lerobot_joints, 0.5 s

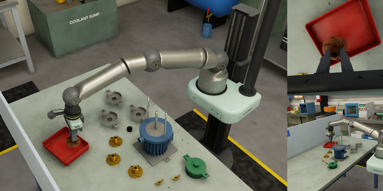R joints 16 68 10 36 -10 68 3, 779 -162 92, 14 -3 -99, -21 -98 0, 20. Torso joints 461. Base. Camera 1121 710 1117, -49 -57 -66, -76 65 1
{"j1.pos": 15.6, "j2.pos": 67.9, "j3.pos": 10.5, "j4.pos": 36.0, "j5.pos": -10.2, "j6.pos": 68.4, "j7.pos": 3.0, "grip.pos": 19, "t1.pos": 460.9, "forward.pos": 0.0, "left.pos": 0.0, "turn_left.pos": 0.0}

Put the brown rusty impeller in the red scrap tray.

{"j1.pos": 15.7, "j2.pos": 70.4, "j3.pos": 10.1, "j4.pos": 38.1, "j5.pos": -10.3, "j6.pos": 64.0, "j7.pos": 3.1, "grip.pos": 0, "t1.pos": 460.9, "forward.pos": 0.0, "left.pos": -0.1, "turn_left.pos": 0.0}
